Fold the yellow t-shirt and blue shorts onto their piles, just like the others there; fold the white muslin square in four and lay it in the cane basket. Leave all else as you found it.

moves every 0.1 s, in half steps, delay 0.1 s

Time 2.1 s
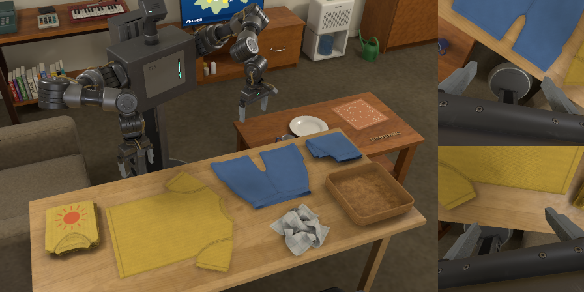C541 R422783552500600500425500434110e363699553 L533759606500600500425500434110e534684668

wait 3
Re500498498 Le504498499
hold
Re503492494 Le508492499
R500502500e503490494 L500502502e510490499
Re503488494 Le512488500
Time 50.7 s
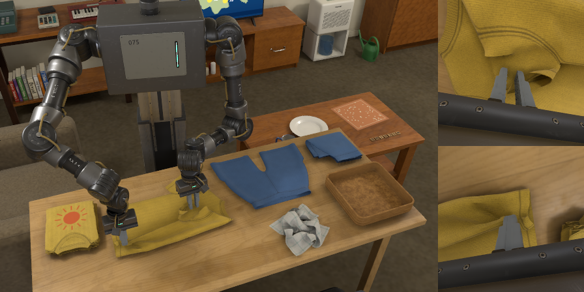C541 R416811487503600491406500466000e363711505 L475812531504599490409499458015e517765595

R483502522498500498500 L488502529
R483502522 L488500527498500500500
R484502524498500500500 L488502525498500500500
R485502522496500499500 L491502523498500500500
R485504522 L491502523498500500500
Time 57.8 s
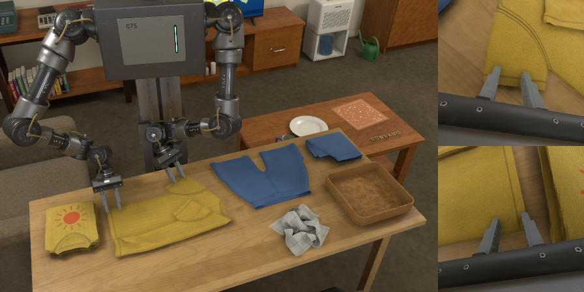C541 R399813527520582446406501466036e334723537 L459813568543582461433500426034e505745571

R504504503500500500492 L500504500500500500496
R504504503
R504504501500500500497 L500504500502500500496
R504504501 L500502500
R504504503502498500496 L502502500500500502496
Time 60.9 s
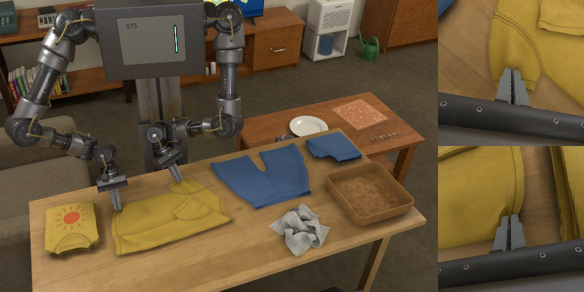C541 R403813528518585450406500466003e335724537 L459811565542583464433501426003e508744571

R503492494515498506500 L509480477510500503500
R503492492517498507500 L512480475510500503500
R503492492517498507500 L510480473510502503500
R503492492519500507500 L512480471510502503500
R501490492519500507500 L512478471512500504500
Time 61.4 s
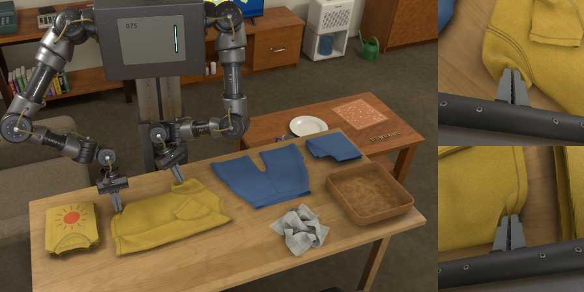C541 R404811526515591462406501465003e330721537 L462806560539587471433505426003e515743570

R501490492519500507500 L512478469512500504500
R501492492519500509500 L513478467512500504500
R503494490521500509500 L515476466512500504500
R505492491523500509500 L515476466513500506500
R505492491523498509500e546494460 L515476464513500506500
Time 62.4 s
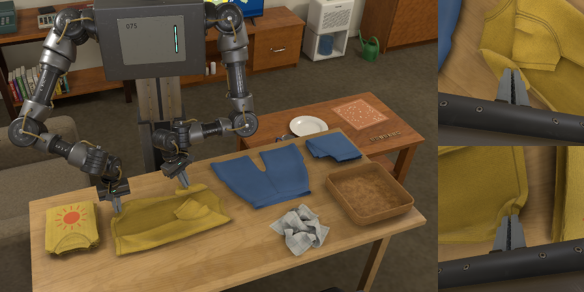C541 R406807521502600496406500466003e345720527 L469796542531595492432516429003e521745576

R504492488523500509500e543466454 L514504470515500506500
R506494489521500507500e542466458 L512506471515500506500
R506496489521500507500e544468462 L510506473515500506500
R503496490521500507500e545470466 L510508475516502504500
R503496490521500507500e547472468 L509508477516502504500e468506510
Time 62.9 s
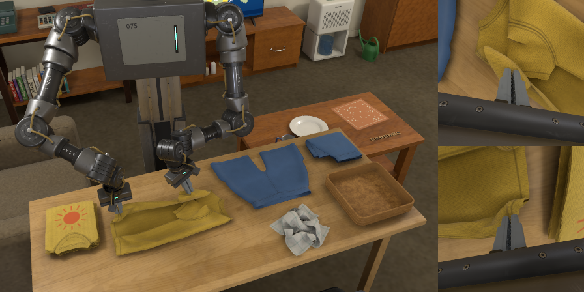C541 R407805518495599515406500466003e356712516 L472796535526596506431523431003e516747579

R503498490519498507500e548474473 L509508479516500504500e466506509
R503498490519498507500e550480479 L509510481514500504500e469504506
R503498490517500509500e551486483 L509510481514500504500
R503500492517500509500e552490487 L507512483513500506500
R503500492517500507500e554490490 L506512485511500506500
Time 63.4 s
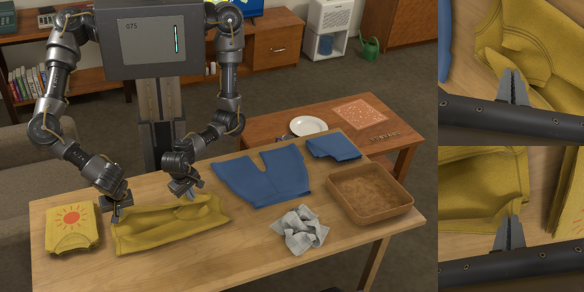C541 R408804515489594532406501465003e368707510 L474799529522596519429529435003e508748580

R503502492517500507500e555492496 L504512484512500504500
R503502492515500506500e557494498 L504512486512500504500
R503504494513498506500e556498502 L504512488512500504500
R501502494514498504500 L505512491510500503500
R501504496513500506500 L503510490510500503500
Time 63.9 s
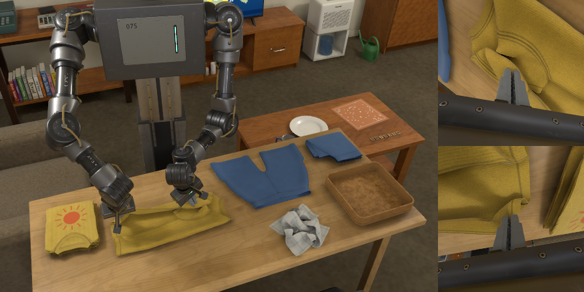C541 R409805513484588545406500465003e382705508 L476802526518594530428533439003e501747577

R501502494509500505500e557500508 L503510492508500503500
R503502496506500503500
L502502498
hold
hold
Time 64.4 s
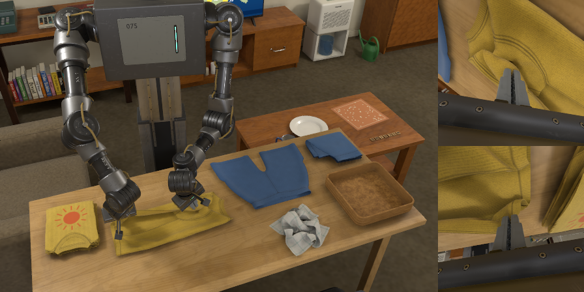C541 R409805512481584552406500466003e393706510 L476804524516593535427534440003e499745574

hold
hold
hold
L503500496
R500498498 L503500494
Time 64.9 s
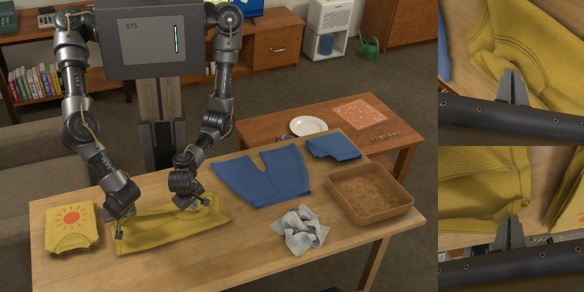C541 R409805512481584552406500466003e393706510 L476804524516593534428534440003e499745574

R501498496e503492494 L503500490
R501500494e505488497 L506502489
R501500496e503490496 L508502487502500498500
R503498496498500500500e503492496 L508502489
R501500496e502494498 L505500491
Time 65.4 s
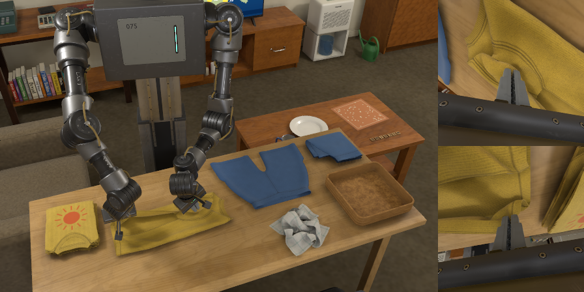C541 R409805511481584552406500465003e394704509 L478804521516592535428535441003e498745572

R499500496500500500510e504494499 L503500492500500500510
R500500498500500500509 L501500494498500500509
hold
hold
hold
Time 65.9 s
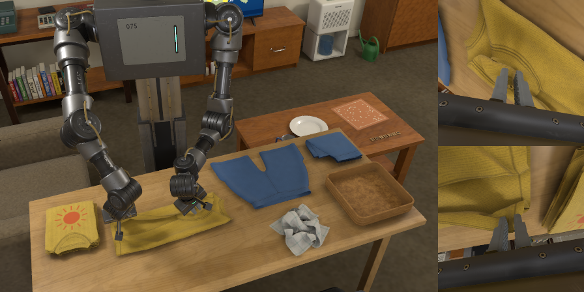C541 R409805511481584551406500465012e394703509 L478805520516592535428535440012e498744571

hold
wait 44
R500500500500500500512 L500500500500500500512
hold
hold
hold
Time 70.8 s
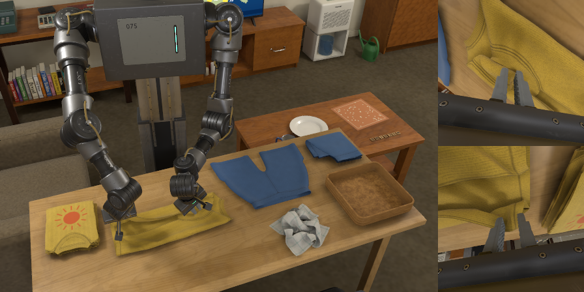C541 R409805511481584551406500466024e395703509 L478805520516592535428535440018e498744571

R500500500500500500506 L500498500500500500506
hold
hold
hold
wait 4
R497494504496500499500 L500496502497502504500
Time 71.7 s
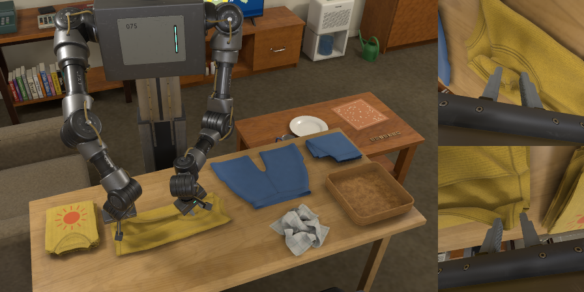C541 R409805511481584551406500466030e395703509 L478804520516592535428535440030e498744571

R497488506492500499500 L500492502493504505500
R497484506490500497500 L499490504491504507500
R499486506490500497500 L499490504491504507500
R499486508490500497500 L501490504491502507500
R499486508488500496500 L499490504489504508500
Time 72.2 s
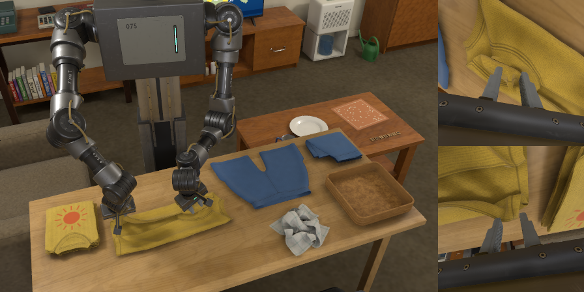C541 R409802512483588545406499465030e385700506 L478802520513595528425528441030e500746575

R497488508489502494500 L499492506489504508500
R497488510489502494500 L499492508487504508500
R496492512487500494500 L499494510487504508500
R498494512486500496500 L496494512487504508500
R496498514486500496500 L498496514486504510500
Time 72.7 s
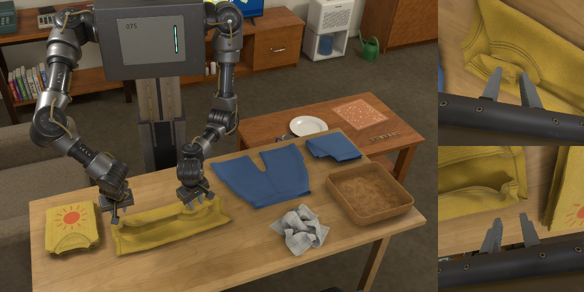C541 R408800514487593535406500466030e373697504 L478800522506598517421515441030e503749582

R496498516488500496500 L498496514486504510500
R493502519491500495500 L498498514486506510500
R493504523489500494500 L496498516487506508500
R492506527488500496500 L493500523489508505500
R492506527488500496500 L492504529490512501500
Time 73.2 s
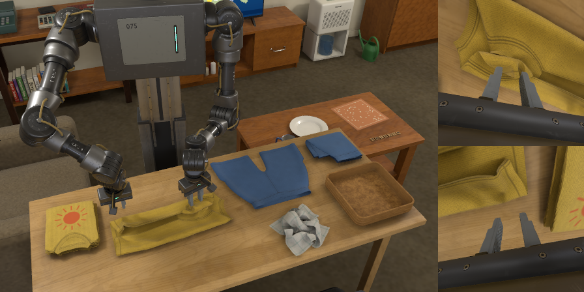C541 R407800519491596525406500466030e365697505 L477799526499600505418502443030e505751593

R493508523488500496500 L491508537490516497500
R491508521488500496500 L490510541492516497500
R495510518489500494500 L490510539492516497500
R496512512489500494500 L491514535492514497500
R497518504488500496500 L495522523492514497500
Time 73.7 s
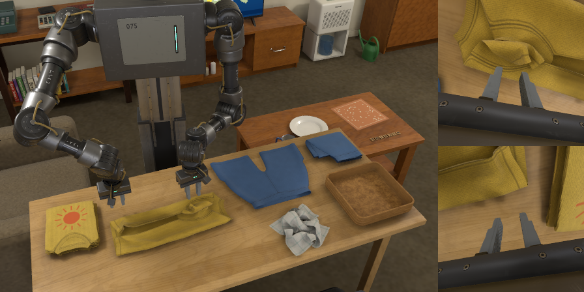C541 R405802524494599515406500466030e359700507 L475802535501600498411500455030e511752602

R500522500488500496500 L496532512494514499500
R500526498488500496500 L497536506494514499500
R501522496490500497500 L498534502496512497500
R501516494494500497500 L503522496498508498500
R503510492496500497500 L504510488502504500500
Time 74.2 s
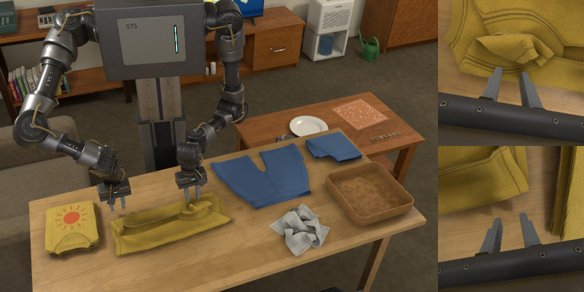C541 R405808524497600506406500466030e356704510 L474809538503600493406500465030e513752607

R504506486 L509504477
R507502481 L513504467502500502500
R507502477 L514502460502500502500
R508502475 L516500456504500501500
R508502475e515492492 L517500454
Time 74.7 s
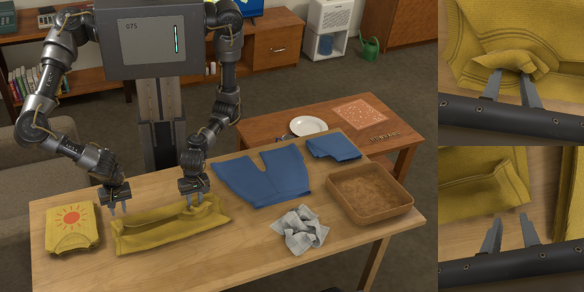C541 R406809520498600505406500466030e357704510 L477811530501600495406499466030e508752604

R510500473 L516502458502500500500
R510502473 L516500460502500500500
R508502475 L515500464502500500500
R507502477 L513500466502500500500
R507502479 L512502469
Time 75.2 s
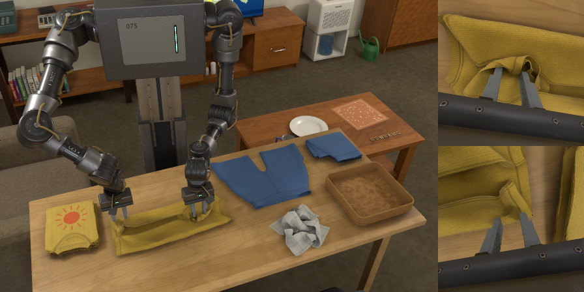C541 R408809513498600505406500466030e360703509 L480811520501600497406500467030e503751596

R507504481502500500500 L514500470502500500500
R505504482 L512500469
R505502482502500502500 L512500471
R505502482 L512500473
R505504482 L510500473502500502500
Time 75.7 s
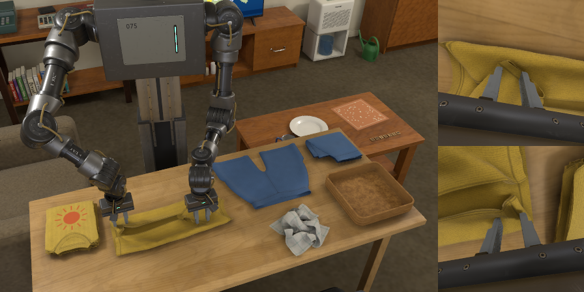C541 R410810508497600506406500466030e363703508 L484811512501600499406500467030e501750589

R504504484502500500500 L510500473
R504504484 L510500475
R504504484 L511500477
R504504486 L511500477
R504502488 L509500479502498500500
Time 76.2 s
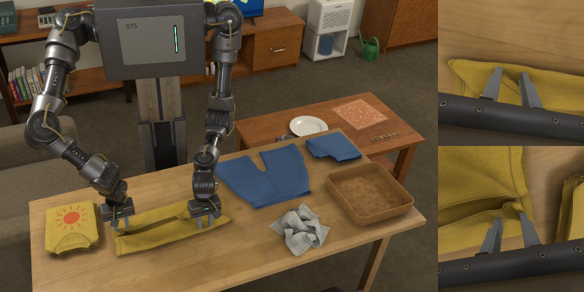C541 R411811504497600507406500466030e366703508 L486811506500600499406500467030e499748583

R504502488502500500500 L509500481
R504502488 L507500483
R503502492 L506500489
hold
hold
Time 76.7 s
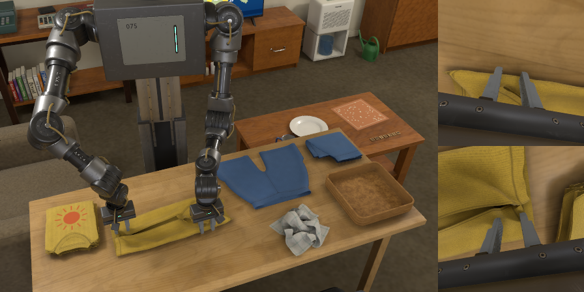C541 R412812502497600508406500466030e368703508 L488811502500600500406500466030e499747578

hold
R496482501496496499500 L498494502500502500503
R494464501492494497500e473472488 L498488502500502500504
R492452503488492496500 L496484501
R487450506486492496500 L496482501500502500503
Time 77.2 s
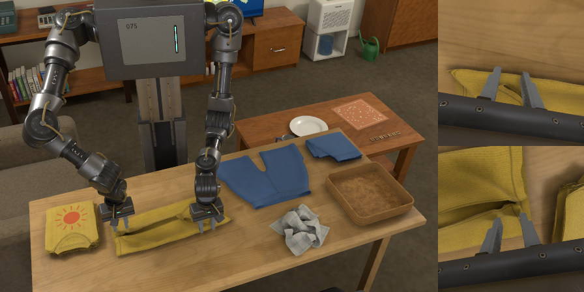C541 R411807502498600505407500464030e366700506 L488810502500600500406500467034e499747578

R485450508487490494500 L496478499
R481452507487488494500 L496478501500502500500
R478456509486486496500 L496476499500502500500
R474460510486482498500 L496478501500504498504
R470466514488480498500 L496476499
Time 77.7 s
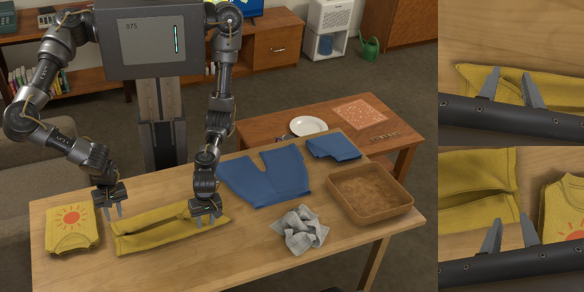C541 R406795504503600492411499454030e354693505 L487804502500600500405500468041e500747578

R467470516488480498500 L496478501500502500500
R467474516488480498500e456478508 L496478501
R467480518490482499500 L496482501500502500505
R467486516492484501500 L496484499
R472490514492488501500 L498486500500502500500
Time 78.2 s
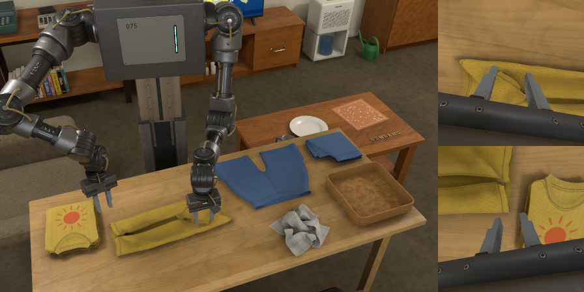C541 R398788508506598483420494440030e342687507 L486799502500600500404500470046e501747578

R483494508496492499500
hold
R500500500 L500500500
hold
hold
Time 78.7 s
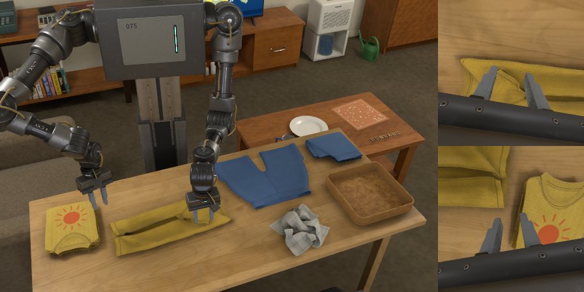C541 R395787509507598481423493436030e337687509 L486798502500600500404500471046e501747578

B500500496
B500500485
B500500469
R496500501 B500500454
L494498501 B500500442
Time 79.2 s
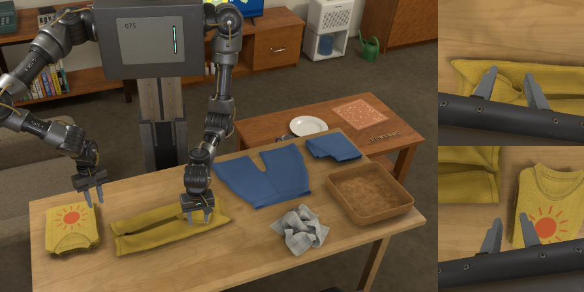C541 R389787512505598480419493441030e332687514 L479798499500600500403500477046e499747575

B500500433
B500500430
L500500500 B500500430
B500500435
B500500444
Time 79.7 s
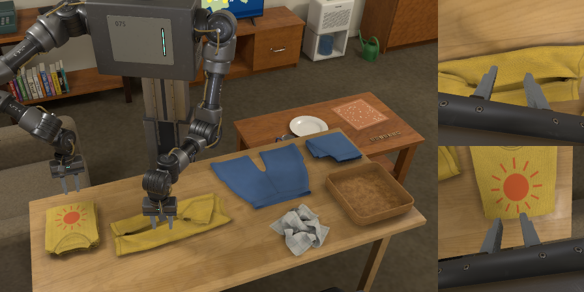C541 R363788528501598480407493463030e310687543 L447798493500600500400500502046e487747562

L502500500 B500500456
B500500471
L504500499 B500500487
R505500497 L506500499
hold
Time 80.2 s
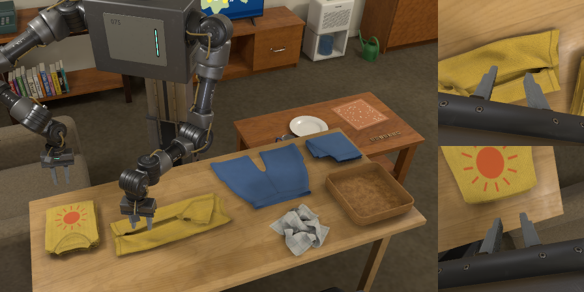C541 R353788538498598479404493474030e301687562 L433797493500600500401500514046e478747555

hold
hold
hold
hold
hold
